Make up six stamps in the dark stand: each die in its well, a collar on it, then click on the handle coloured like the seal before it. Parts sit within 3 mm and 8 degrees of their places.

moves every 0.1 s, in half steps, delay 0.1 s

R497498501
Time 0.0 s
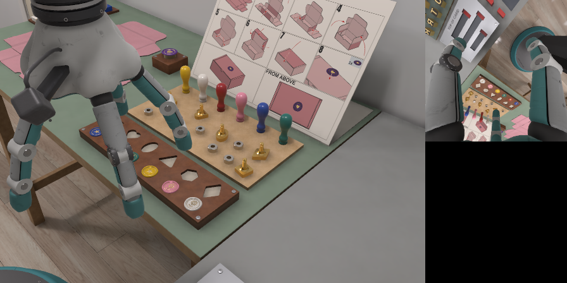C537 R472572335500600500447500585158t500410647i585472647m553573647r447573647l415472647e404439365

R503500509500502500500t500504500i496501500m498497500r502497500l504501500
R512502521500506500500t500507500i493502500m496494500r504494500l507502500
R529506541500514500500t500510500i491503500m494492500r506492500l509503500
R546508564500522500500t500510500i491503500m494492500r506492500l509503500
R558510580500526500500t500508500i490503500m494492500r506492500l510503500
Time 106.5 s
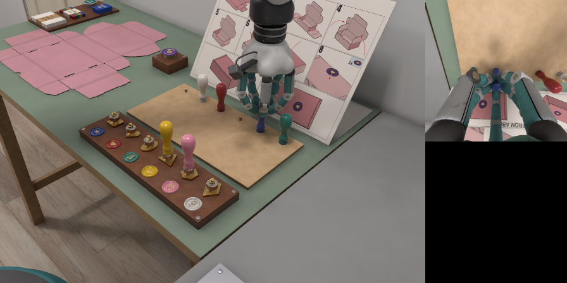C537 R528617429500600501508499600016t500484646i515495646m509513646r490513647l484496646e441504406

R499488497i458514457
R488478498
R471466499
R443464500
R415474502
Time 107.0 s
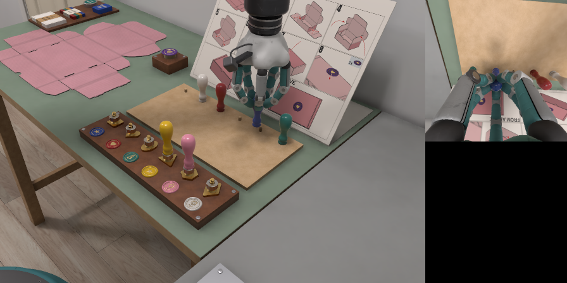C537 R524612429501600501508499600016t500484646i515495646m509513646r490513647l484496646e439499406

R396486503
R390490502
R390490502
R390490502
R391492500
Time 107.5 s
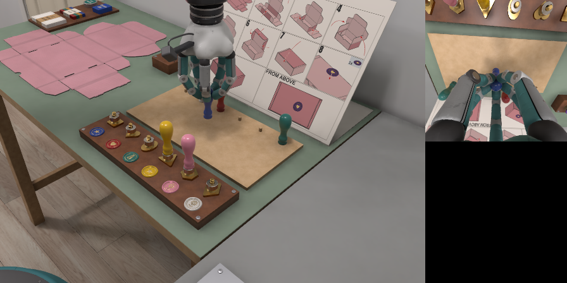C537 R496609430501600501508499600016t500484646i515495646m509513646r490513647l484496646e426479406

R391492500
R390490502
R390490502i458515457l543511458
R392492500
R397492500
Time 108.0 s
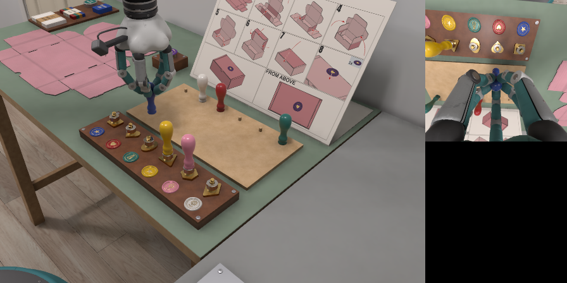C537 R467607431501600500508499600016t500484646i515495646m509513646r490513647l484496646e410465405

R412492498
R437494498
R466496499
R488498498
hold
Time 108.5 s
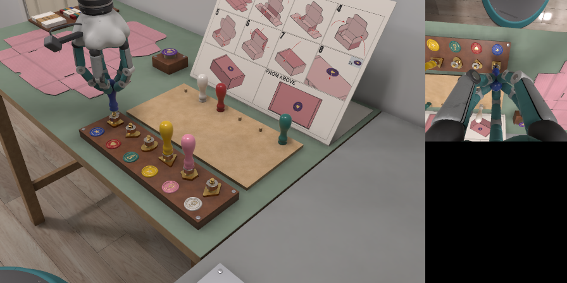C537 R450606432501600500508500600016t500484646i515495646m509513646r490513647l484496646e399459405

hold
hold
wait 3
R499504496
R499508496502500501500
R499508497
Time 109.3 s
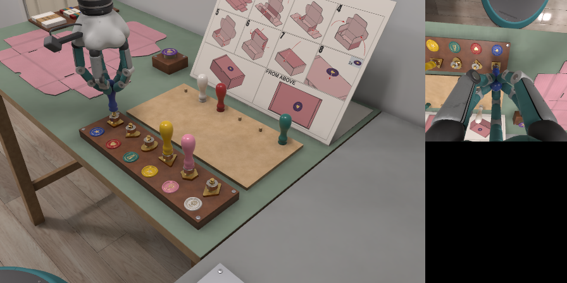C537 R450606432500600500508500600016t500484646i515495646m509513646r490513647l484496646e400459405

R499508497
R499506497
R499506497t500533473r527462453l543510458
hold
hold
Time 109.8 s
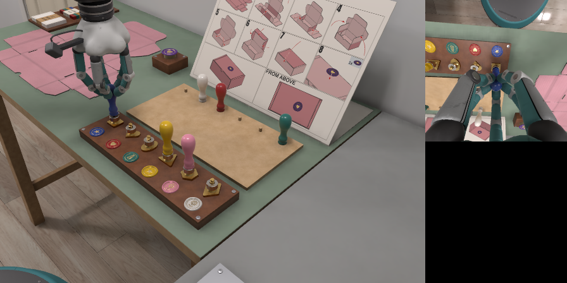C537 R450608431500600501508499600016t500484646i515495646m509513646r490513647l484495646e401460405

hold
R501510498
R501522498
R499526497t500534472i458514456r527463454l542513457
R499532497
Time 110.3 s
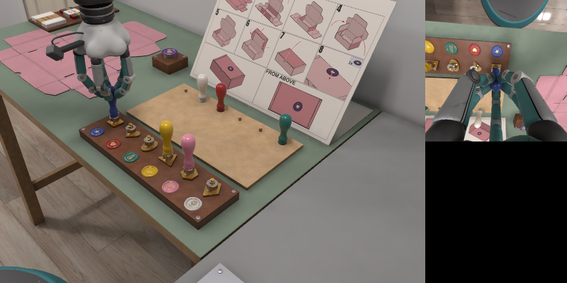C537 R450609432500600501508499600016t500484646i515495646m509513646r490513646l484495645e402461406

R499534497
R499532497
R499516497
R499498497
R499496497
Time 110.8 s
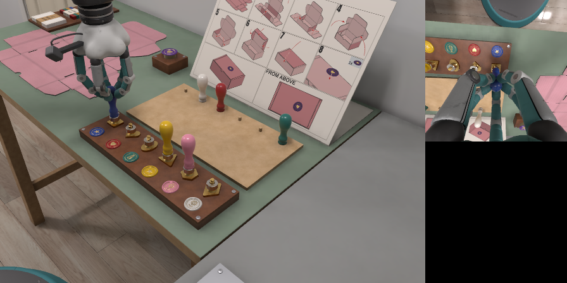C537 R450610431501600502508498600016t500484645i515495645m509513646r490513646l484496645e402461406

R499496497
R499496497
hold
hold
R499494497
R499492497
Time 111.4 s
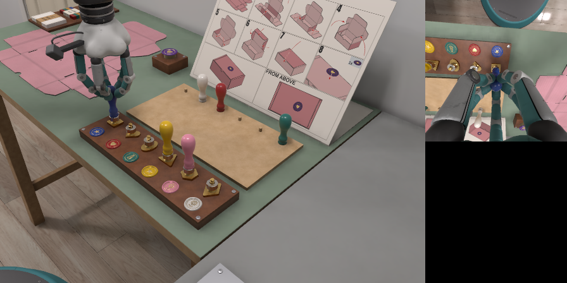C537 R450609431500600501508499600016t500484645i515495645m509513646r490513646l484496645e402460406

hold
hold
hold
R501502498t500519488i475508482m484478482r516477481l526507482
R501504498t500499500i499500500m500499500r500499500l501500500
Ri501500500m501500500r500501500l500501500
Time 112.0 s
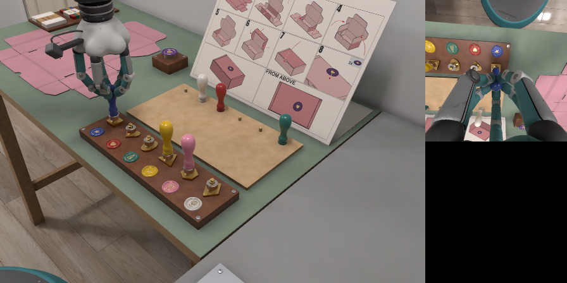C537 R450609431500600501508499600017t500484646i515495645m509514646r490513646l484496645e402460405

R499500497l500500499
Rt500500499m500500499r500500499l500500499
R499498497i500500499m500500499r500500499l500500499
R499492497t500496499i504499499m502504499r497503499l496499499
R500482500t500494500i506498500m504505500r496505499l495498500
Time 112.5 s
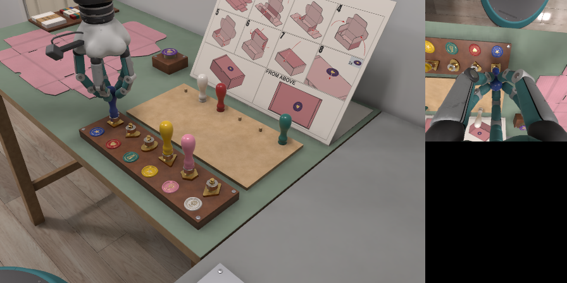C537 R450609431500600501508499600022t500481646i518494646m511516646r489516647l481495646e402460405

R509462505i506498501
R525448514t500497501r498503501
R553458530i501500501l499499501
R579482547500502500500
R593502556500504500500
